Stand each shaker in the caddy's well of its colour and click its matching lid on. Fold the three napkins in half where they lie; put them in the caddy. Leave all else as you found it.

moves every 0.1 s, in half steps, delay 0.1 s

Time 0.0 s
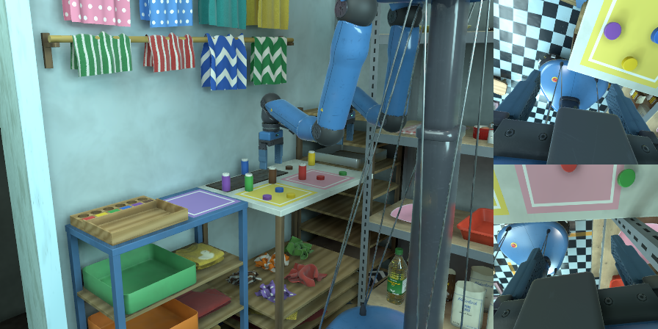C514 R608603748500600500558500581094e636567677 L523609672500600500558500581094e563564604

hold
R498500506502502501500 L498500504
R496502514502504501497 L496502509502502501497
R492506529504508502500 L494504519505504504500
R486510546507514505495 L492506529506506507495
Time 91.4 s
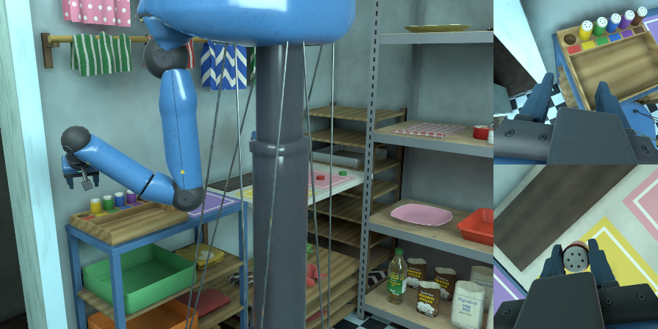C514 R514618741490591541596499527035e523596643 L376600589480571568596500529060e459597552

R429496458499470502500
R421494455500472500500
R421494455500472500500
R423496456500472500500
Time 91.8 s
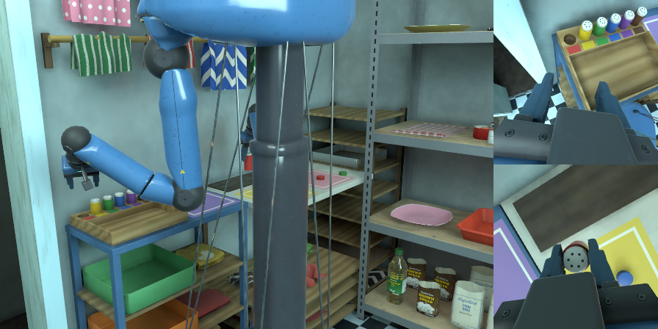C514 R499616732481591538588499548035e522597639 L377600589480571568596500529060e459597552

R425494457499472502500
R424494454499470502500
R422494453500470500500
R421496455500472500500
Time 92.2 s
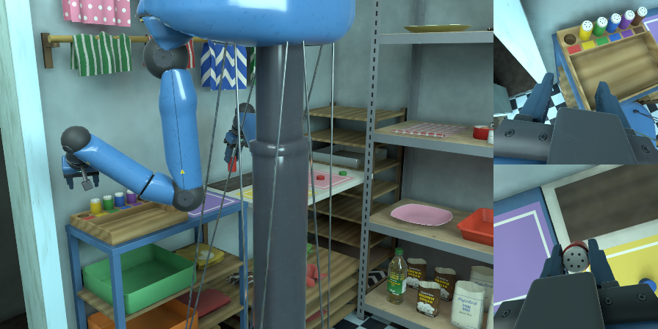C514 R482615722473591533575499566035e521597635 L377600589480571568596500529060e458597552

R423496456499474502500
R424494454499476502500
R425494452499476502500
R427496451499476502500
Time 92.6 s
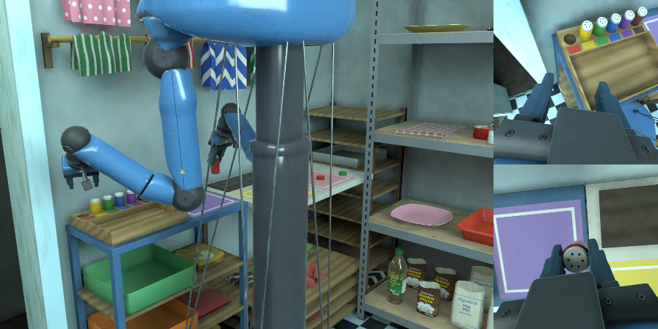C514 R464614712467591527561499580035e520597635 L376600589480571568596500529060e459597552

R430498450500476500500
R431498448500476500500
R430496446499476502500
R431496444499478502500
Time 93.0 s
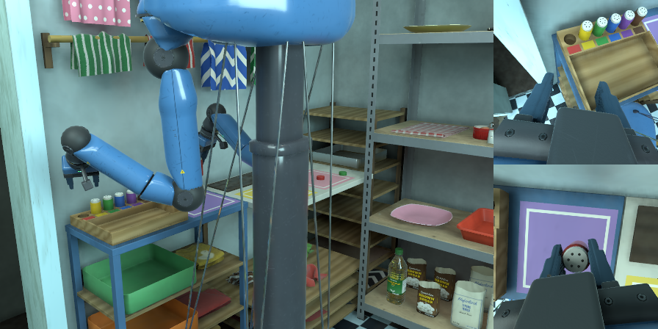C514 R448614700463591520545499589035e518597636 L377600589480571568596500529060e459597552

R431498442500478500500
R431500442498478499500
R433498443497480501500
R435498443499482502500
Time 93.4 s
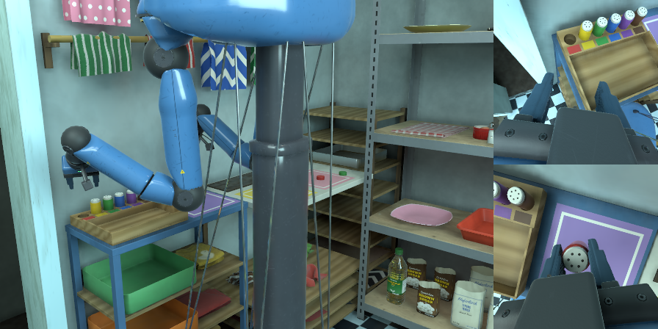C514 R433614688460591513529499596035e513596637 L377600589480571568596500529060e459597552

R435498443500482500500
R433498443500482500500
R435498443499482502500
R435498443499482502500
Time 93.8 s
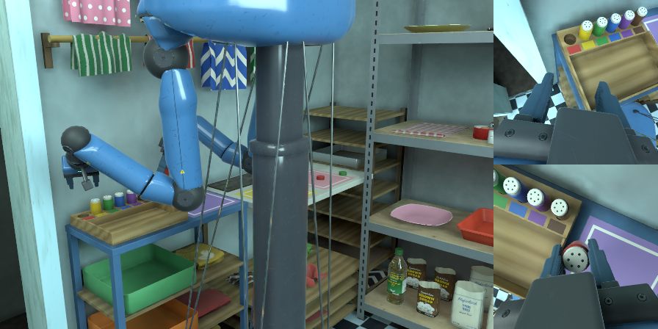C514 R418614675459591508515499599035e506595638 L377600589480571568596500529060e459597552

R435498443500480500500
R434498441500480500500
R432498440499482502500
R434498441499482502500
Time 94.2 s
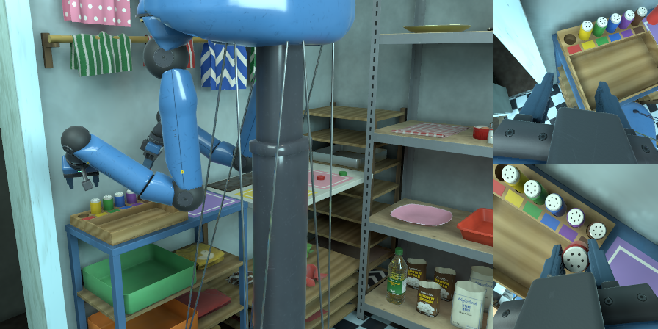C514 R403613662458591501500499600035e497593638 L377600589480571568596500529060e459597552

R435498443500480500500
R435498443500480500500
R436498442498482499500
R438498442499482502500
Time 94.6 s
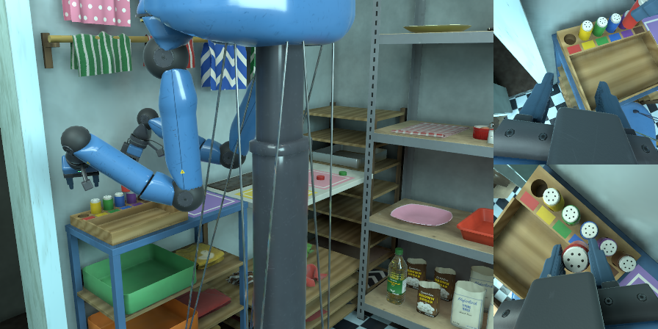C514 R388613649458591495486499599035e486589637 L376600589480571568596500529060e459597552

R437498444499482502500
R437498444500482500500
R437498444500482500500
R439502450499482502500
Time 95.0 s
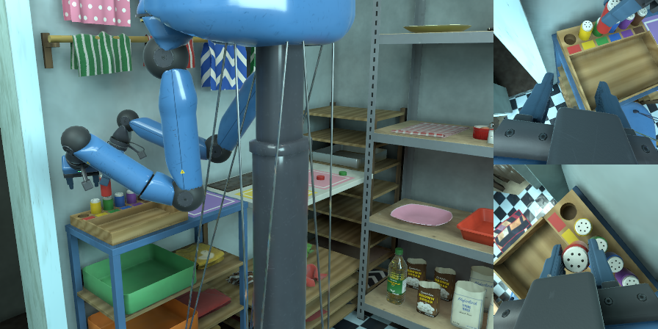C514 R374613636460591489472499596035e474583635 L377600589480571568596500529060e459597552

R446508459499484502500
R457530479500490500500
R465548500
R474550510
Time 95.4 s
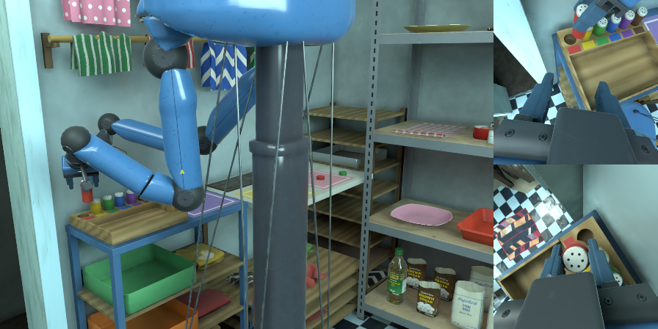C514 R362617627461591484461499592035e464575633 L376600589480571568596500529060e459597552

R483540514
R491526511
R495516507
hold
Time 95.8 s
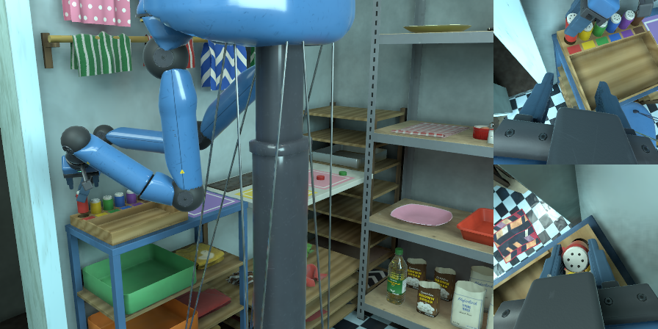C514 R357626629461591484461499592035e460572634 L376600589480571568596500529060e459597552

hold
hold
hold
R500502500
R500506500
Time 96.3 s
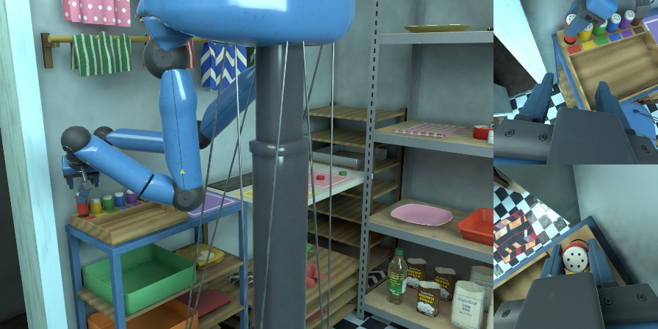C514 R357627629461591484461499592035e460571634 L376600589480571568596500529060e459597552

R500508500
R500510500
R500514500
R500514500
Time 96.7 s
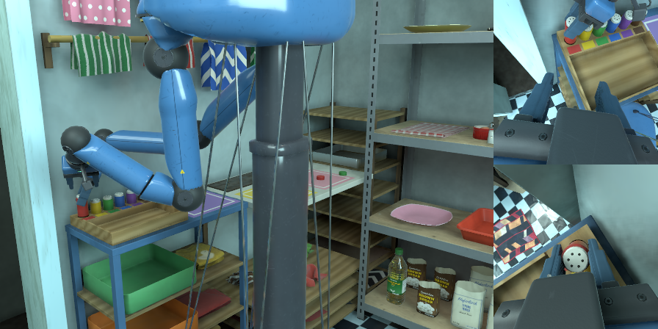C514 R357629629461591484461499592035e460571634 L376600589480571568596500529060e458597552

R500514500
R500512500
R502514501
R500514500
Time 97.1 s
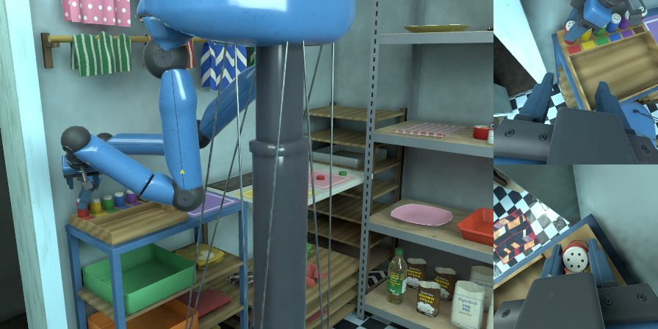C514 R357632629461591484461499592035e459571634 L376600589480571568596500529060e458597552

R500514500
R500512500
R500510500
hold
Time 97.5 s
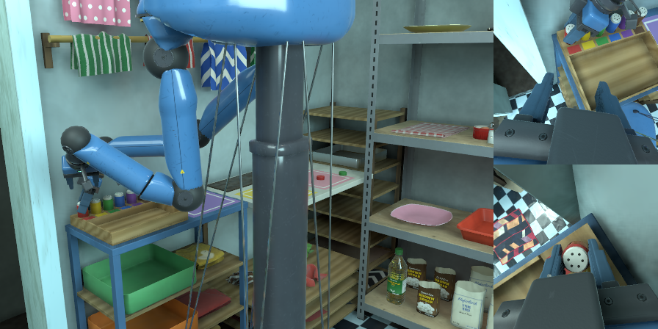C514 R357636629461591484461499592035e459570634 L376600589480571568596500529060e459597552

hold
R502500501
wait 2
R500500500500500500514
R500500500500500500511
hold
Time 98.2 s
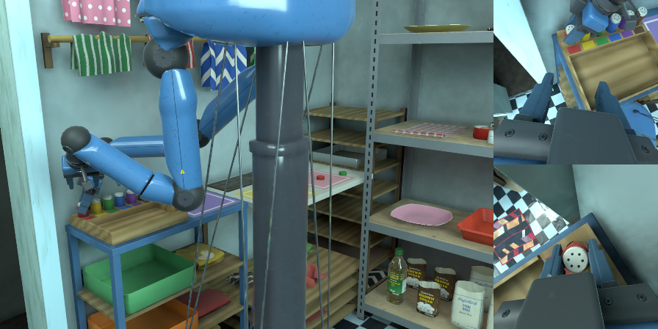C514 R357636629461591484461499592035e459570634 L377600589480571568596500529060e459597552

hold
hold
hold
hold
R503492499
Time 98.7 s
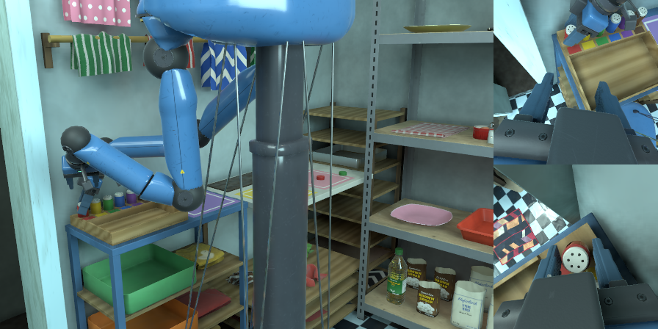C514 R357636629461591484461499592046e459570634 L376600589480571568596500529060e459597552

R506480501
R509464504
R514450508500500500512
R529446515500504500500
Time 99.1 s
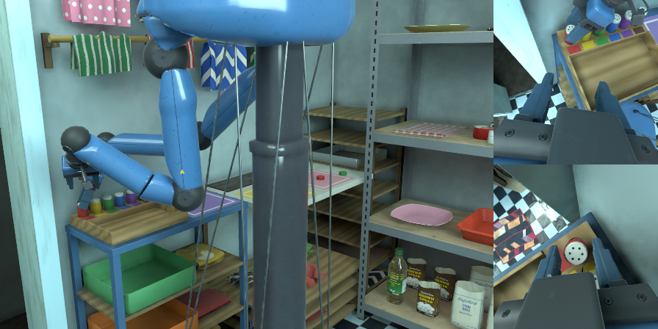C514 R358630630461591484461499592046e461572634 L376600589480571568596500529060e458597552

R541452526500508500500
R557472540501514498500
R569490552499522497500
R577500559498526499500
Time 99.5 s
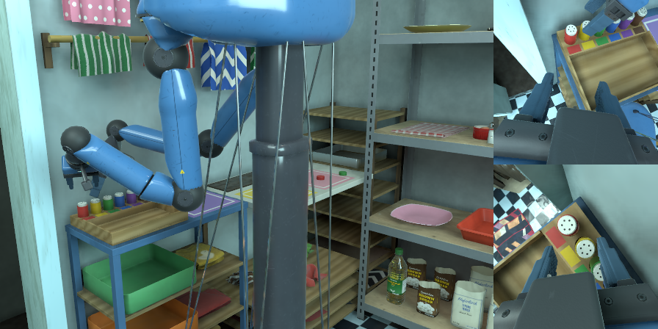C514 R369622637460591488469499595058e469579635 L376600589480570568596499529060e458597552

R581502564499526497500
R580502561499524497500
R579500560501524498500
R579500560501526498500
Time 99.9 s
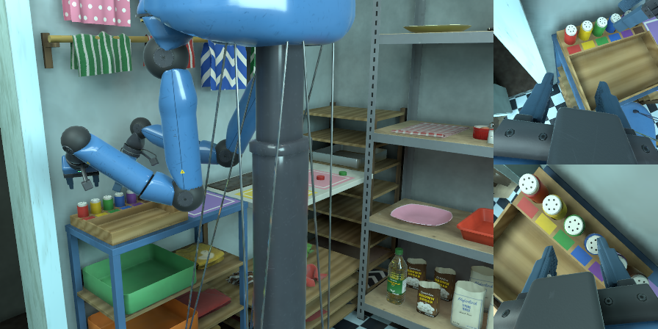C514 R386622650459591495488500599058e484588638 L377600589480570568596500529060e458597552

R579502560501526498500
R580502561501524498500
R579500560499524497500
R579500560499524497500
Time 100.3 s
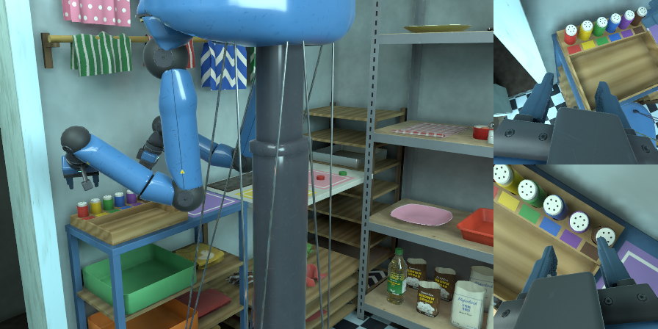C514 R404621664460591503507500600058e498593638 L376600589480570568596500529060e458597552

R580502561501524498500
R580500561501526498500
R580500561499526497500
R580500561499524497500
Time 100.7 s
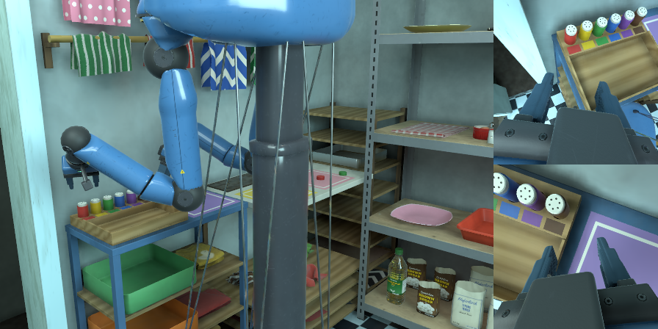C514 R422621677462592510526501597058e509596637 L377600589480570568596500529060e458597552

R580500561501524498500
R579502560501524498500
R577502558501524498500
R580502557501526498500
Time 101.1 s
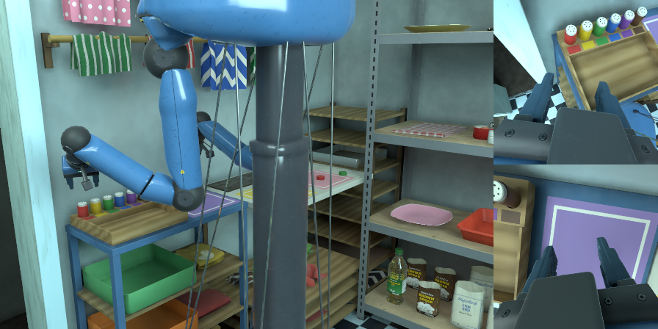C514 R439621690465592516543501590058e517597635 L377600589480570568596500529060e458597552

R583504556499526497500
R584504554499526497500
R586506553501528498500
R587506551501528498500
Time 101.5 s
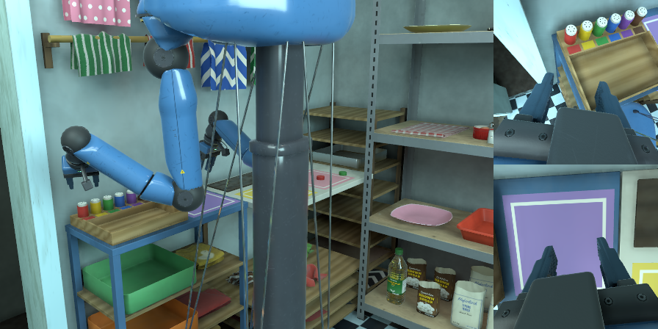C514 R458622702470593522560501580058e521597632 L377600589480570568596500529060e458597552

R588508549501528498500
R590510548501528498500
R590510548501528498500
R589510547499528497500
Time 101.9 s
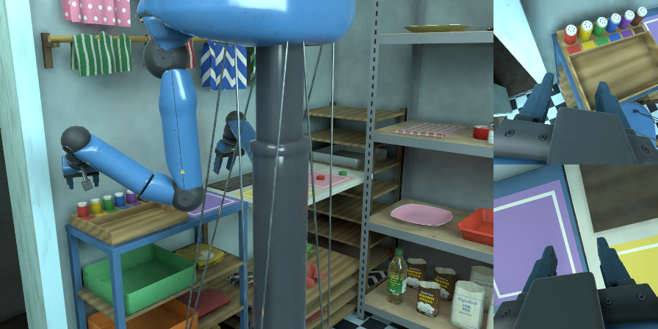C514 R478624713475593528576501565058e524597629 L377600589480570568596500529060e458597552

R587510546498528499500
R587510546500528500500
R587510546501528498500
R589510547499528497500
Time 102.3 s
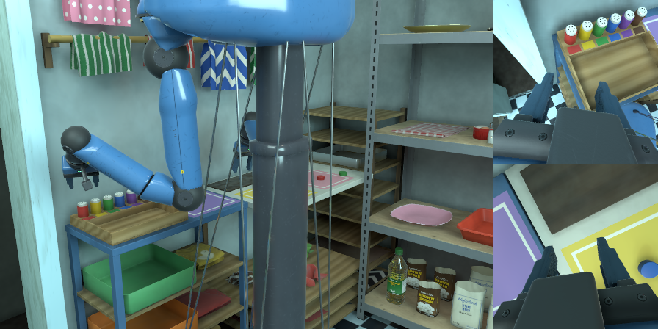C514 R497626723481593531588501548058e523597630 L377600589480570568596500529060e458597552

R590508548499528497500
R590508548501528498500
R589510545501528498500
R589510545499528497500
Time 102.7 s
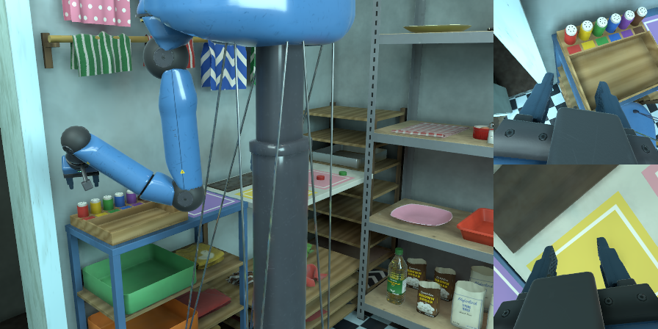C514 R517628733489593534596501528058e523597636 L377600589480571568596500529060e458597552

R589508545499530497500
R578508541500532500500
R566506533500532500500
R567506531499528497500
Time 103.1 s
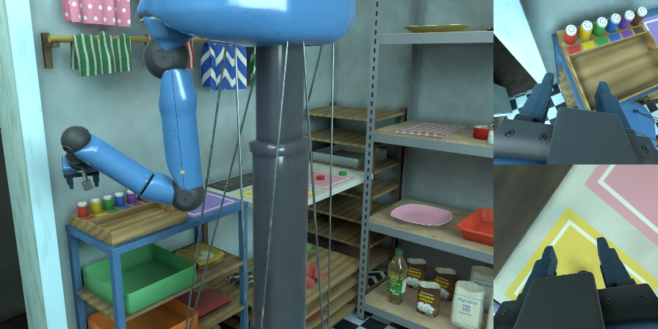C514 R535630742497594535600501505058e525596645 L377600589480571568596500529060e458597552

R573506534499524497500
R580508537500520500500
R586508537500516500500
R589508536501514498500
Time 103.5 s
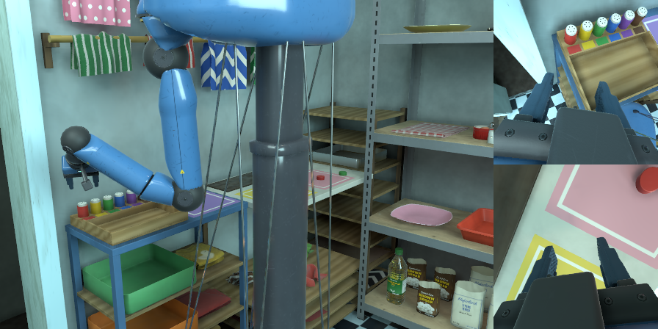C514 R552632750503594534599501488058e529594654 L376600589480570568596499529060e458597552

R590508535501512498500
R592508534500514500500
R590506535500518500500
R575506528501516498500
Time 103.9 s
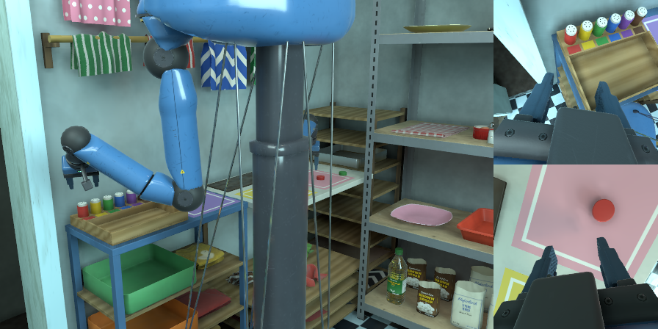C514 R573634758507594533597501477058e537590664 L377600589480570568596500529060e458597552

R558504521501512498500
R539502515500510500500
R523500508
R510500502501502498500
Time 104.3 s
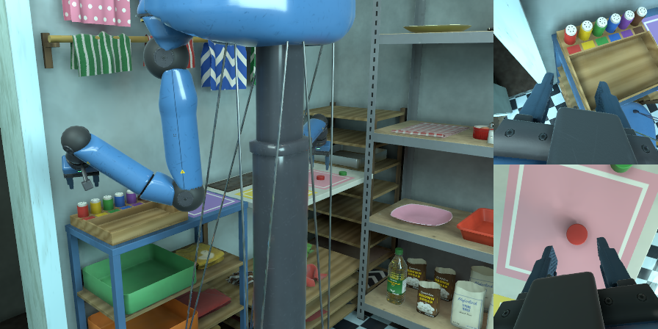C514 R584635763510594532595501469058e543585671 L377600589480571568596500529060e458597552

hold
hold
R499502502
R500508504
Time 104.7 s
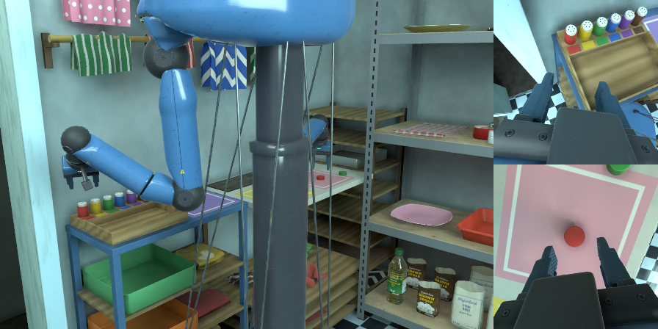C514 R585635763511594533595500468058e543584672 L377600589480571568596500529060e458597552

R501516507
R500524509
R502534512
R502538516
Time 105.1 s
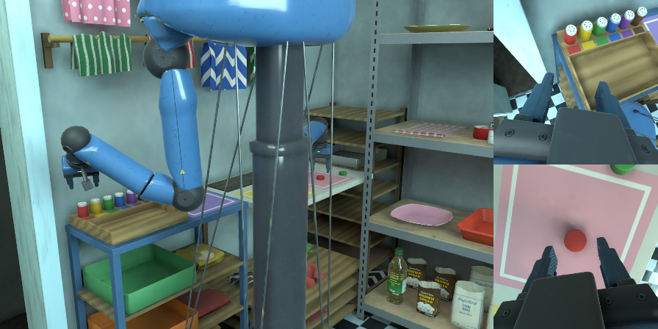C514 R585640764511594532595500468058e544584673 L377600589480571568596500529060e458597552

R503534514
R502526510
R501516507
R500508504
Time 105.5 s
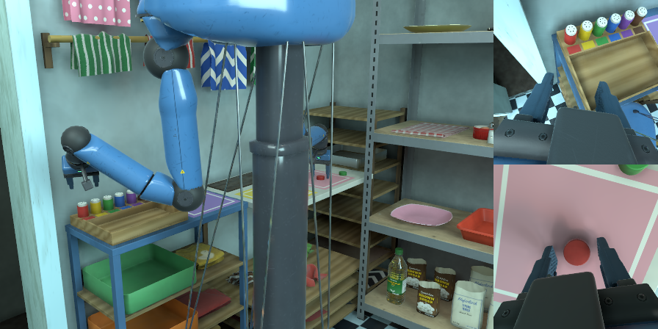C514 R586647767511594532595500468058e545581676 L377600589480571568596500529060e459597552

R499504502
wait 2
R500500500500500500460
R501500498500500500460
R500500500500500500460
R500500500
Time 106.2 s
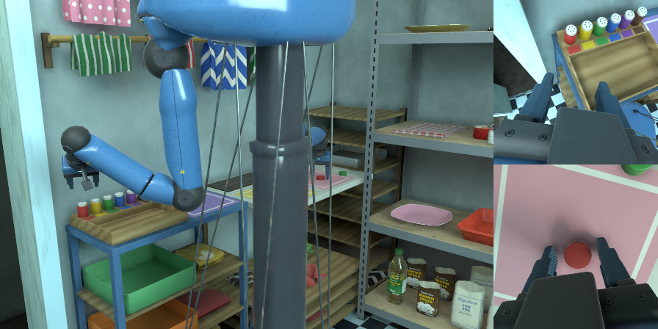C514 R586648768511594532595500468058e545581677 L377600589480571568596500529060e458597552

hold
R500498500500500500460
R500498500500500500463
hold
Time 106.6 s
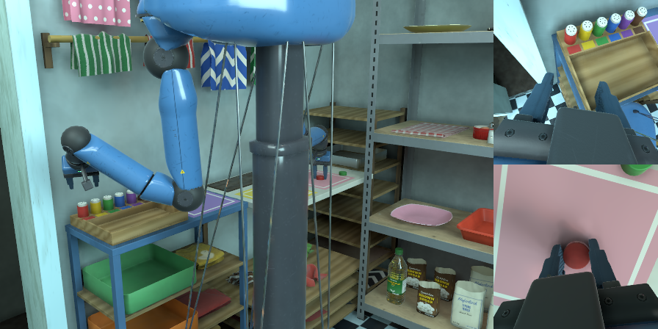C514 R586648768511594532595500468036e545581677 L377600589480571568596500529060e459597552

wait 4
R500494500
R500484500
R501470498
R497458497
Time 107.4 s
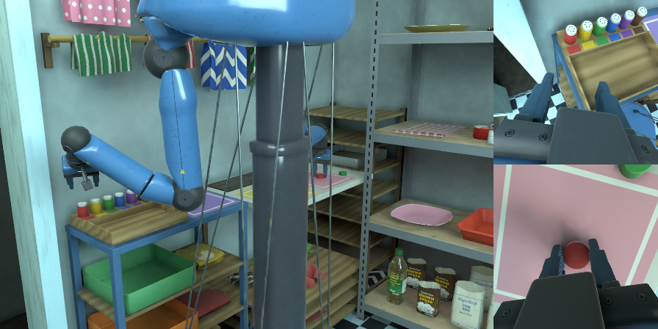C514 R586645768511594532595500468036e545581677 L377600589480571568596500529060e459597552

R485448494
R471446487500498500500
R458462482500488500500
R448484475500478500500
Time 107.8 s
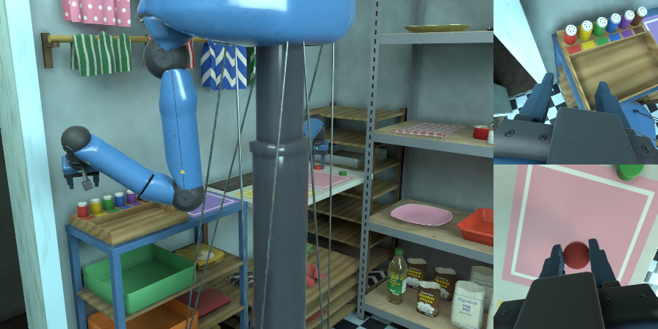C514 R581634766511594533595500470036e543583674 L377600589480571568596500529060e459597552

R434494471499476502500
R423494467499476502500
R418494462500474500500
R415494461500474500500
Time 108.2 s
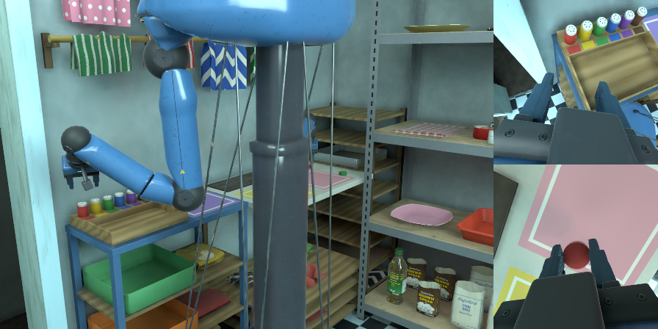C514 R566632759504594534599500488036e537589666 L377600589480571568596500529060e459597552

R412494462500474500500
R412494462499474502500
R415494461499474502500
R418494462500474500500
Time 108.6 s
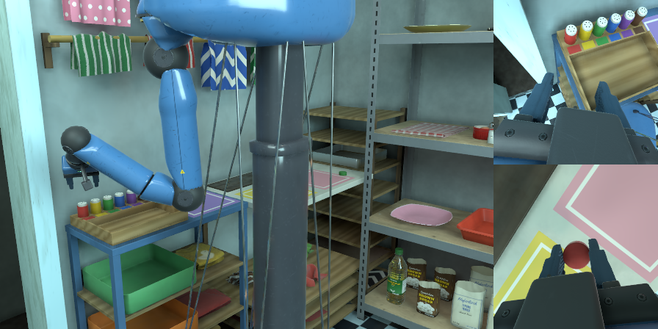C514 R546631750497594534600500508036e530593655 L376600589480571568596500529060e459597552

R416494462500474500500
R415494461499476502500
R416494462499476502500
R418494462499474502500
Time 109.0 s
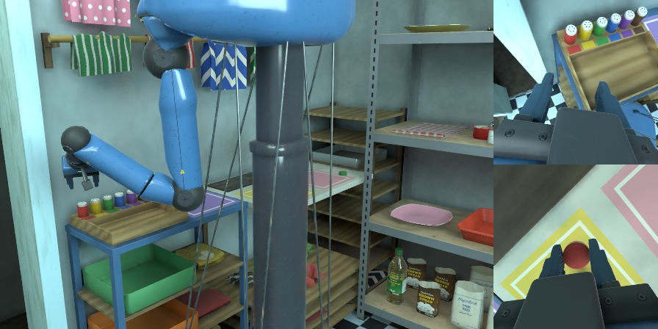C514 R527629741491594533596500527036e525596646 L377600589480571568596500529060e459597552

R416494463500474500500
R413494460500474500500
R413494460499474502500
R415492461499474502500
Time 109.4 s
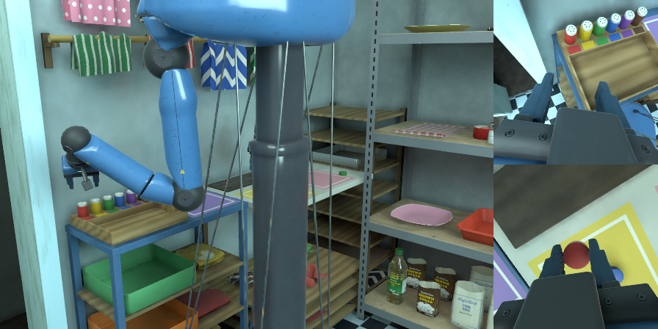C514 R508628732485594531589499546036e523597639 L377600589480571568596500529060e459597552

R416492462499474502500
R416494462499474502500
R416494462500476500500
R415494459500474500500
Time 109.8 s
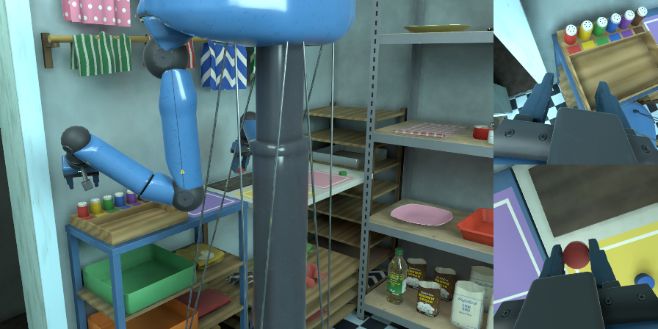C514 R490626724479594527578500562036e522597635 L377600589480571568596500529060e459597552

R415494459499474502500
R415492459499474502500
R415492459499474502500
R416494457499472502500
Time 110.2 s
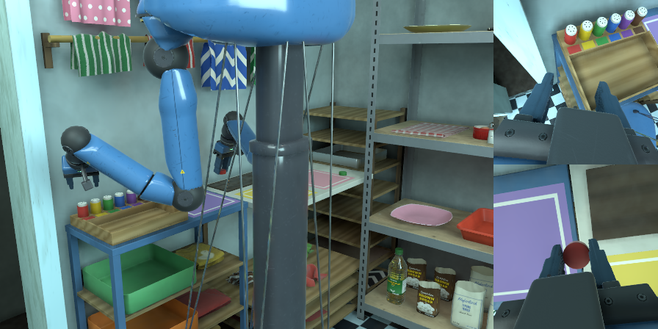C514 R471625714474594522564499577036e521597634 L377600589480571568596500529060e459597552

R420494454499472502500
R421494451500476500500
R426496448500478500500
R429496447499478502500
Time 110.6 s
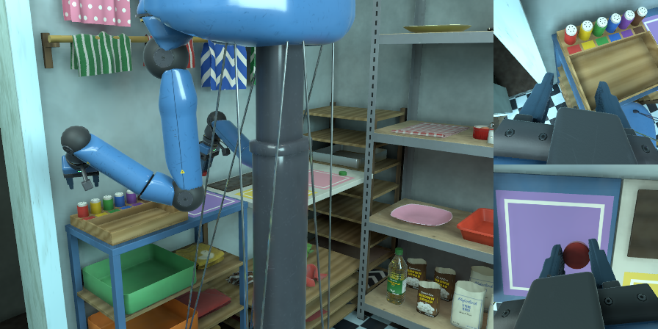C514 R453624703471594517548499588036e518597636 L377600589480571568596500529060e459597552

R428496445497480501500
R428496440498480499500
R429496438500478500500
R429496438499476502500
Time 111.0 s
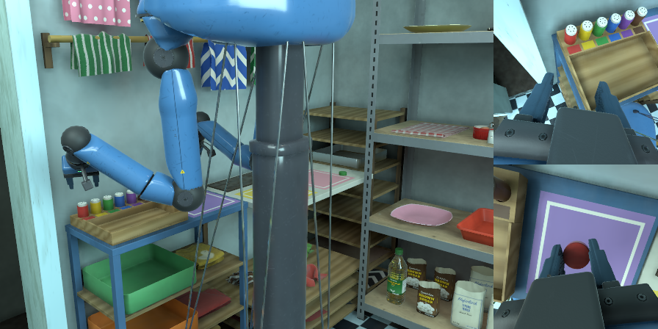C514 R437623691469594512533499594036e514597637 L377600589480571568596500529060e459597552

R431498437499478502500
R431496437499478502500
R431496437499478502500
R430496439500478500500
